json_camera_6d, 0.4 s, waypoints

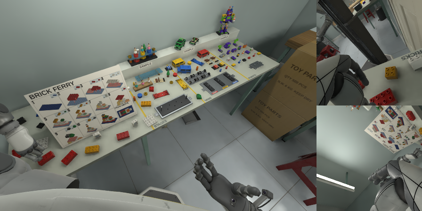R 166 164 338, -25 -72 -65, -75 -28 60, 104, tips 9 -10 133, 25 112 135, 7 113 135, -11 113 131. L -546 218 629, 0 60 80, -76 -52 39, 23, tips 15 -24 122, 17 -78 123, 7 -47 80, -11 -43 71. Base. Camera 703, 0 -61 -80
{"right": {"position": [0.166, 0.164, 0.338], "rotation": [0.611, -0.640, 0.466, -0.750, -0.279, 0.599], "gripper": 0.104, "thumb": [0.009, -0.010, 0.133], "index": [0.025, 0.112, 0.135], "middle": [0.007, 0.113, 0.135], "ring": [-0.011, 0.113, 0.131]}, "left": {"position": [-0.546, 0.218, 0.629], "rotation": [-0.649, 0.610, -0.454, -0.760, -0.522, 0.386], "gripper": 0.023, "thumb": [0.015, -0.024, 0.122], "index": [0.017, -0.078, 0.123], "middle": [0.007, -0.047, 0.080], "ring": [-0.011, -0.043, 0.071]}, "base": [0.000, 0.000, 0.000]}

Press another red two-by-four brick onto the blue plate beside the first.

{"right": {"position": [0.166, 0.164, 0.339], "rotation": [0.611, -0.640, 0.467, -0.750, -0.279, 0.599], "gripper": 0.104, "thumb": [0.009, -0.010, 0.133], "index": [0.025, 0.112, 0.135], "middle": [0.007, 0.113, 0.135], "ring": [-0.011, 0.113, 0.131]}, "left": {"position": [-0.545, 0.223, 0.632], "rotation": [-0.676, 0.588, -0.445, -0.737, -0.539, 0.407], "gripper": 0.023, "thumb": [0.016, -0.024, 0.122], "index": [0.017, -0.078, 0.123], "middle": [0.007, -0.047, 0.080], "ring": [-0.011, -0.043, 0.071]}, "base": [0.000, 0.000, 0.000]}
